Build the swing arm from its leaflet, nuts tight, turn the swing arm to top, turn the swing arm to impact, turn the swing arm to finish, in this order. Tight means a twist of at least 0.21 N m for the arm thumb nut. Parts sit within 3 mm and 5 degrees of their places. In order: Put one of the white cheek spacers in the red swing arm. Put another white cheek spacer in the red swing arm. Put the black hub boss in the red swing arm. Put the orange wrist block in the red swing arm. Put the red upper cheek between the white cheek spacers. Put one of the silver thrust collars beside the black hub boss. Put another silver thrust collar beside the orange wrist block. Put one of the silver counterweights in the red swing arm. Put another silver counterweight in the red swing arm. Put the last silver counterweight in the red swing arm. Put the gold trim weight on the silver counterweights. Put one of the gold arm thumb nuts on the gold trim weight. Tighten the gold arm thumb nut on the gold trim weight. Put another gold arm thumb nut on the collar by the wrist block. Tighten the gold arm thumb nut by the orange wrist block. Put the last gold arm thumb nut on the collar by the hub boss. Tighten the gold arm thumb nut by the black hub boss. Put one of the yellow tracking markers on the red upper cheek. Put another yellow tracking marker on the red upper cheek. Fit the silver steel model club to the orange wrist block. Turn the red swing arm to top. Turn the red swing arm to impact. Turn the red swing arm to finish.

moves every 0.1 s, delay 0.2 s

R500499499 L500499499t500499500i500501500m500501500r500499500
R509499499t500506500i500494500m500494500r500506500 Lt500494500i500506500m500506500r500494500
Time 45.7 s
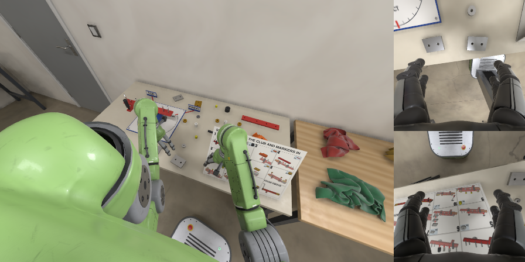C551 R530655321500600500414500551126t518426647i518574647m482574647r482426647e545620250 L454655353500600500586500450126t518574647i518426647m482426647r482574647e465615280

R523500500t500512500i500489500m500489500r500511500e507495497 L500499500t500488500i500512500m500512500r500488500e500501501
R540500500t500511500i500489500m500489500r500511500e506497497 L500499501t500489500i500512500m500512500r500488500e500500503
R552499500t500509499i500489499m500489499r500510499 L501499502t500491500i500511500m500511500r500489500
R558500497t500506500i500489500m500489500r500511500 L500500503t500494500i500511500m500511500r500489500
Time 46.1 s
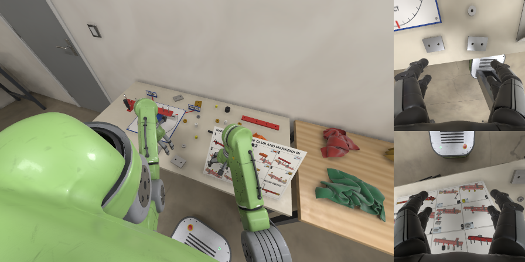C551 R539655321500600500414500550110t518437647i518563647m482563647r482437647e548619249 L454656354500600500586500450110t518563647i518437647m482437647r482563647e465616281

R559500495t500505500i500489500m500489500r500511500 L500499503t500495500i500511500m500511500r500489500
R559500491t500505500i500488500m500488500r500512500 L499499503t500495500i500511500m500511500r500489500
R558499488t500507500i500489500m500489500r500511500 L499499503t500493500i500511500m500511500r500489500
R558499485t500508500i500489500m500489500r500511500 L499499504t500492500i500504500m500504500r500496500
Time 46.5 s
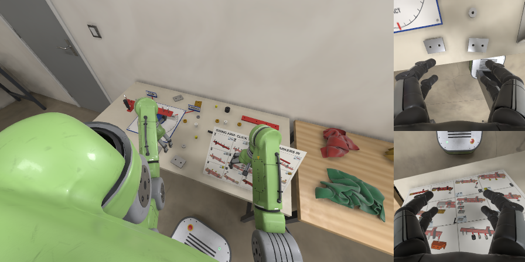C551 R559655320499600500414499550092t518443647i518552647m482552647r482448647e553619248 L453656355500600500586500450092t518556647i518449647m482449647r482551647e464615282

R557499483t500509500i500495500m500495500r500505500 L500499504t500491500i500505500m500505500r500495500
R556500480t500509500i500495500m500495500r500505500 L500499505t500491500i500504500m500504500r500496500
R555499477t500509500r500504500 L499499506t500500499i500506500m500506500r500494500
R554499474t500499500i500494500m500494500r500506500 L499499506t500490499i500522497m500522497r500478497
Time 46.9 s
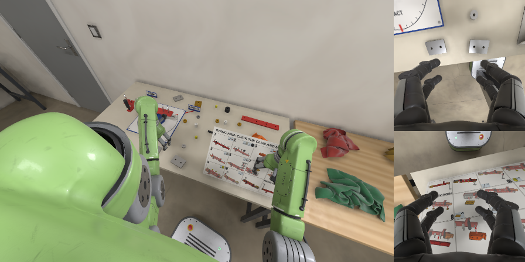C551 R583655315499600500414499550072t518454647i518541647m482541647r482458647e559618246 L453656357500600500586500450074t518546647i518456647m482456647r482544647e464615284

R552500471t500511499i500478496m500478496r500522496 L499499506t500499500i500501500m500501500r500499500
R549500468t500501500i500498500m500498500r500502500 L499499506t500493500i500503500m500503500r500497500
R548499465t500514498i500488498m500488498r500511498 L498499507t500501500i500489501m500489501r500511501
R546499462t500499500i500511501m500511501r500489501 L498499507t500501500
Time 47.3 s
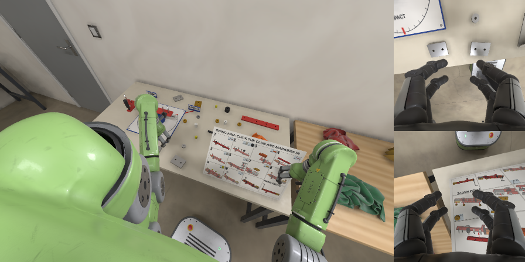C551 R605655304499600500414499550050t518462647i518528645m482528645r482472645e565617243 L453656360500600500586500450057t518540647i518467646m482467646r482533646e464615287

R543499459 L498499506
R541499456r500490501 L499499506i500498500m500498500r500502500
R538500454 L499499506
R535500452t500499500 L499499506
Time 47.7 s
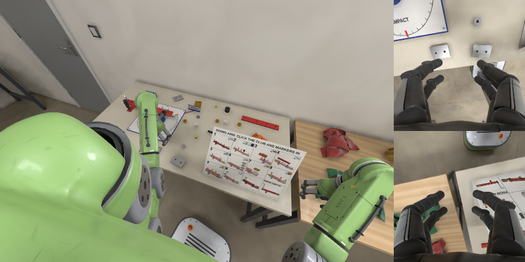C551 R624655289499600501414499550056t518464646i518535646m482535646r482465646e570616239 L452655364500600500586500450065t518541647i518459647m482459647r482541647e463615290

R532499450 L499499506
R529499448 L499500505
R526500446 L499500505
R523500445e504500493 L499499505e499496504
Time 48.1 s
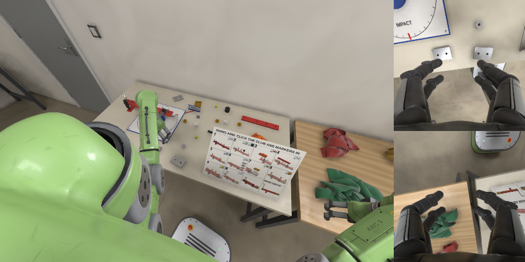C551 R638655269500600501414499550059t518462646i518538646m482538646r482462646e573615234 L452655366500600500586500450066t518541647i518459647m482459647r482541647e463614293

R519499444 L499499505
R515499443 L498499504
R512500441 L498500504
R508499441 L499500504
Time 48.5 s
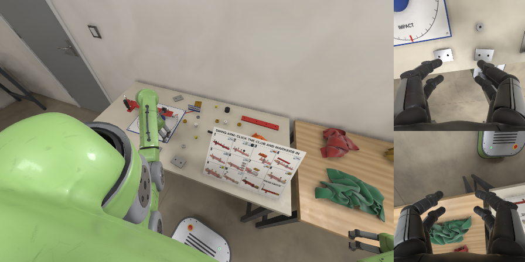C551 R648656243500600501414499550059t518462646i518538646m482538646r482462646e576614227 L451656369500600500586500450066t518541647i518459647m482459647r482541647e462613296

R505499441 L499499504
R501499441 L499499504
R498500440 L498499503
R494500440 L499500502
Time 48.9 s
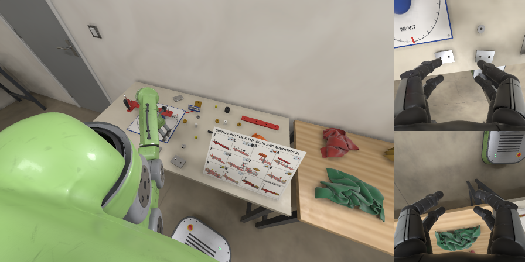C551 R651656222500600501414500550059t518462646i518538646m482538646r482462646e577614222 L451656371500600500586500450066t518541647i518459647m482459647r482541647e462613297

R490500441 L499500502
R485499443 L499500503
R481499444 L499499503
R474499455 L499499502
